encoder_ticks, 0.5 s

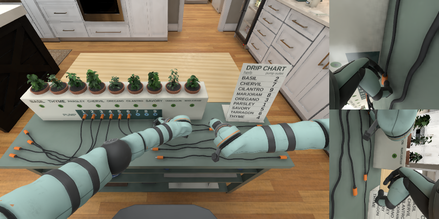R joints 64 61 -89 127 42 -102 88, 446 -236 898, 29 -57 -77, 89 45 0, 8, tips 15 25 91, 15 54 92, 5 37 62. L joints 59 -7 -63 38 38 -114 99, 516 53 781, -15 63 -76, -97 -23 -1, 8, tips 14 -24 90, 15 -54 91, 6 -36 62. Torso joints 285. Base. Head 0 45. Camera 115 -1 1410, 65 0 -76, 0 -100 0
2780,2746,1032,3497,2522,892,3050,8,15,25,91,15,54,92,5,37,62,2724,1974,1326,2479,2476,750,3174,8,14,-24,90,15,-54,91,6,-36,62,285,0,0,2048,2048,2555

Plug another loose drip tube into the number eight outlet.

2781,2747,1032,3496,2522,893,3049,9,16,25,90,15,54,92,5,37,63,2724,1972,1324,2475,2476,755,3171,0,16,-35,86,17,-43,87,6,-36,60,285,0,0,2048,2048,2555
